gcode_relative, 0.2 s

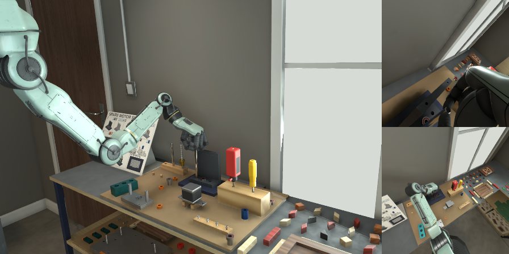R 715 -22 169, 3 -5 -100, 41 -91 5, 0, tips 23 42 128, 25 67 131, 8 54 76, -14 52 68. Base. Camera -171 -1035 641, 63 74 -26, 75 -66 -6

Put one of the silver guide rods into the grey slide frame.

G91 G1 X0.4 Y0.1 Z-4.3 A0.0 B0.0 C0.0 S0.0
